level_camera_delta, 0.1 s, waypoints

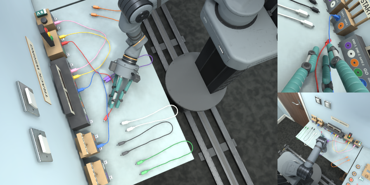R -112 1056 236, -35 47 -81, -18 -88 -43, 26. Base. Camera 1078, 0 96 26, 100 0 0

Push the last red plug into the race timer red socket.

R486500468500513500500 B500499500
